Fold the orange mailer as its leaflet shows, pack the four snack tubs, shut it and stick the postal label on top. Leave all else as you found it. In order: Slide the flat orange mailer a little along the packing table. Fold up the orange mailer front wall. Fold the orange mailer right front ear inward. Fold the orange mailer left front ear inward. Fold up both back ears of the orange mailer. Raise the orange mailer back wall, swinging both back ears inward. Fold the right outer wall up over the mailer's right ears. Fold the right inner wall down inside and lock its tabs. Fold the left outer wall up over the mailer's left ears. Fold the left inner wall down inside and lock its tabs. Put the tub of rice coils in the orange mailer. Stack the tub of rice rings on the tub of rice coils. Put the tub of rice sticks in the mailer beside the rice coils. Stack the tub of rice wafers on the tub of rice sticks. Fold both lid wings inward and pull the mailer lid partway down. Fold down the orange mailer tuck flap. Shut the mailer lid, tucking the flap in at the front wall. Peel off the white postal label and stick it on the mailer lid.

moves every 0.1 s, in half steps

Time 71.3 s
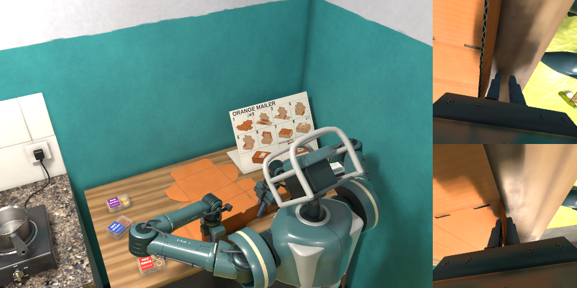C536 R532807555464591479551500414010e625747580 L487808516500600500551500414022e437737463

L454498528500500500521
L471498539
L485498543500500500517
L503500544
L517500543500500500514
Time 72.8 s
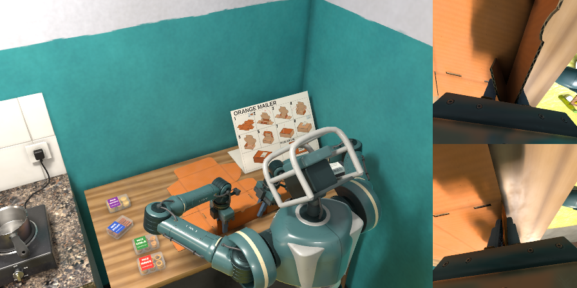C536 R532807555465591480550501414011e625747580 L497808536500600499551499414022e445736485

L518500499
L511498496501500502491
L506500494
L504500495
hold
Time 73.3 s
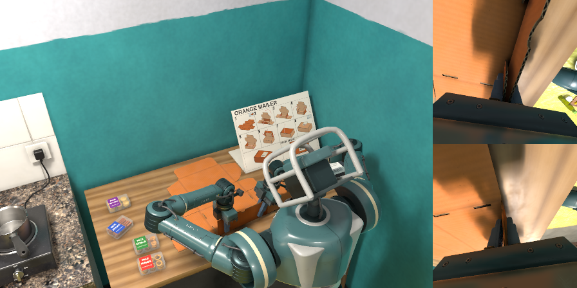C536 R533807555465591480550500414011e625747580 L500808535500600500551500414009e446736486

hold
L500500500500500500496
hold
R497500499500500500514 L501498502500500500516
R498498501500502500500 L500494504500504500500
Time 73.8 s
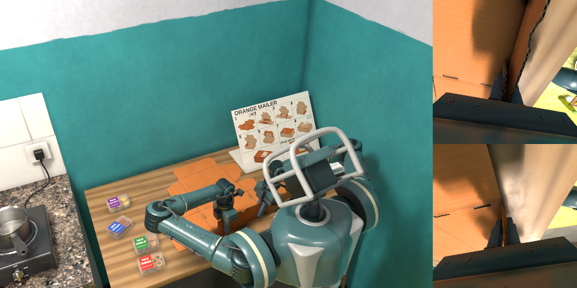C536 R532807555465591480550500413016e625747580 L500808535500600500551500414015e446736486

R499496507500504500534 L496490509500506500533
R507492517501502497500 L486490508
R514492522502500492533 L476492502500502500533
R523490526507500485500 L466490491
R533486527514500479524 L460488481500500500523
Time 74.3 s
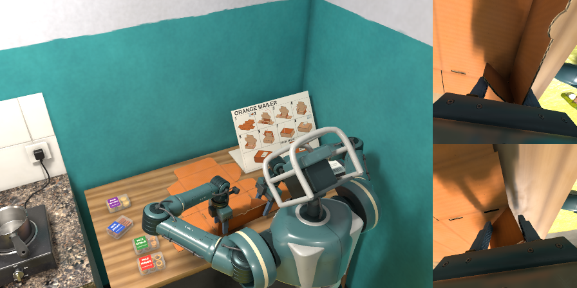C536 R536805560472595484549500413061e626745580 L494805535500600500548500412060e444735483

R542484523517500473500 L458486473
R547486520516500471493e491466500 L458486468500500500493
R551488522510500481500e516476496 L452488467
R552492529505502493475e543490490 L447492470500498500477
R542496536501508497500e544496489 L449496482500492500500
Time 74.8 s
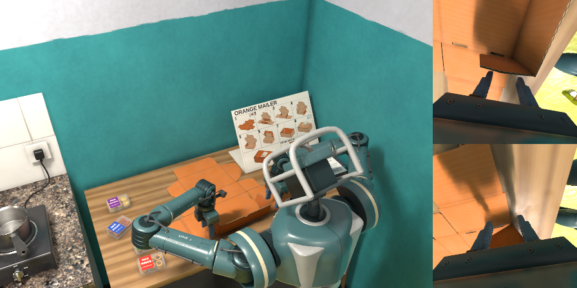C536 R550802567488599493548500412049e629739579 L481802528500600500549500413046e438735469

R525496541499518498480 L453496498500482500482
R502496549498532496500 L457496521500466500500
R486496553500546496483 L462496539500454500483e506494519
R475498555499552494500 L463496550500448500500e509490529
R473498556499554494485 L464496551500446500485
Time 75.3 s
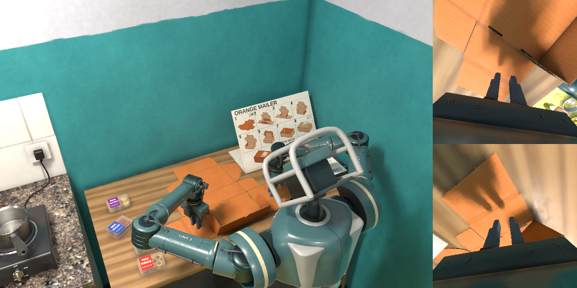C536 R548801581490599496512497401016e629738579 L471801536500600500578500437016e438734468

R473498556500554496500 L466498550500448500500
R473498558502554495489 L464498551500448500489
R476502561499554494500 L462502551500444500500
R479506566499560494500 L455506552500440500500
R480512572501564493500 L446512552500436500500
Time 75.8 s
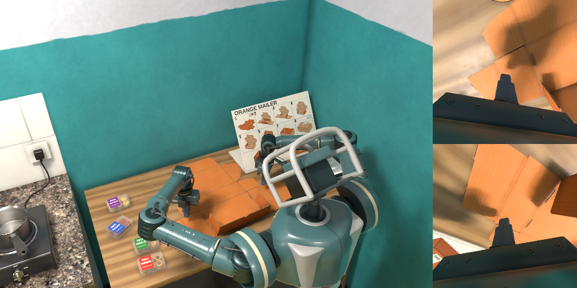C536 R542801597495600499459497409000e619738581 L460802551500600499599500486000e442735478

R482516576501568493500 L442516552500430500500
R485522577499570494500 L441522550500430500500
R487528568499564494500 L447526545501438502500
R493540542500538496500 L467538527501462502500
R498546517502514499500 L486546512501486502500
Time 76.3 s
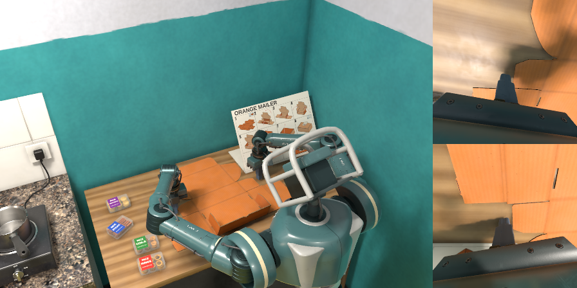C536 R539808613500600499421500439000e606742581 L448809561501600499594500535000e447740488

R500532504 L497532504
L500510500
L500506500
hold
R498506501
R494504497 L505502504500502500500
R487500493500500500500 L510500506
